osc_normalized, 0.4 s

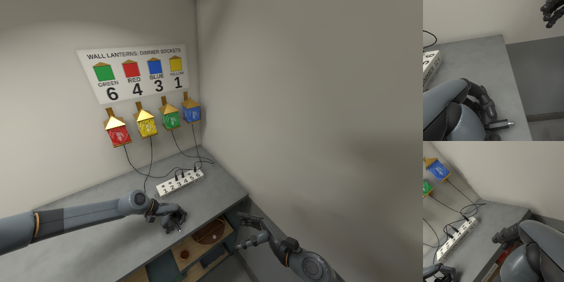R 391 -89 111, 11 93 -34, 94 -21 -26, 96, tips 17 -13 122, 29 106 123, 6 107 125, -18 107 121. L 447 159 1, -35 -26 -90, -78 62 12, 10, tips 17 -28 108, 26 -64 109, 6 -43 74, -13 -40 66. Base. Camera 137 3 679, 80 3 -59, 3 -100 0

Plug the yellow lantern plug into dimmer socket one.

[0.000, 0.000, 0.000, 0.000, 0.000, 0.000, -1.00, 0.000, 0.000, 0.000, 0.000, 0.000, 0.000, 0.000, 0.000, 0.000, 0.000, 0.000, 0.000, 0.003, 0.000, -0.006, 0.000, 0.000, 0.000, 0.96, 0.001, -0.027, 0.000, -0.004, 0.043, 0.000, 0.000, 0.000, 0.000, 0.000, 0.000, 0.000, 0.000, 0.000, 0.000]
